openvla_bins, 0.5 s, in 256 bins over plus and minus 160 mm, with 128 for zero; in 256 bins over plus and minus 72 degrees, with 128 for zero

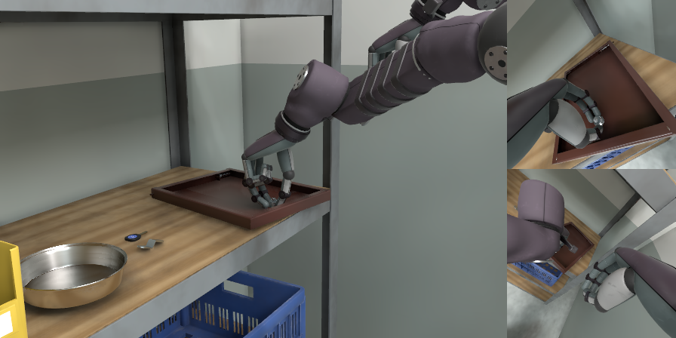R 257 -130 1020, 2 97 25, -84 -12 53, 0, tips 14 38 138, 22 47 141, 4 45 140, -13 47 136, -27 49 121. L 35 62 1042, 3 97 24, 82 12 -56, 12, tips 15 -26 139, 24 -55 140, 6 -52 140, -9 -34 63, -22 -33 57. Camera 341, -2 -97 -25

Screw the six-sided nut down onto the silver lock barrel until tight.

128 128 128 128 128 128 1 128 128 128 128 128 128 128 128 128 128 128 128 128 128 128 129 128 128 130 203 147 0 128 128 128 128 128 128 128 128 128 128 127 127 128 127 127
